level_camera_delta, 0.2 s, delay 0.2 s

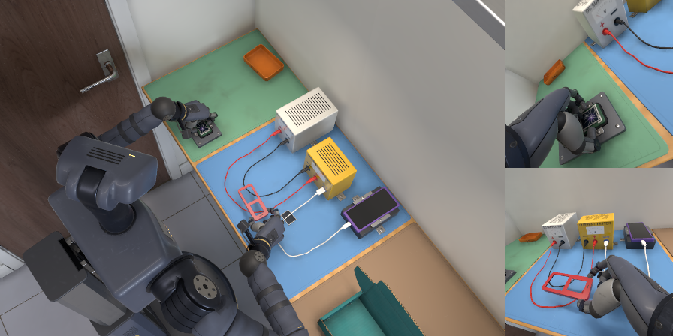R 24 1448 518, -32 71 63, 89 -1 46, 28, tips 15 17 124, 16 76 126, 6 45 63, -10 43 56, -22 41 51. L -174 1502 851, 0 100 0, -84 0 -54, 23, tips 17 -20 107, 17 -73 108, 6 -44 75, -10 -40 67, -21 -39 60. Base. Camera 2372, 0 91 42, 100 0 0

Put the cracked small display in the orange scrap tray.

R500500500500500500485t503522496i502477495m500500500r500499500l501500500 L500499500500500500493t500495500i500503500m500500499l500500500 B500500500
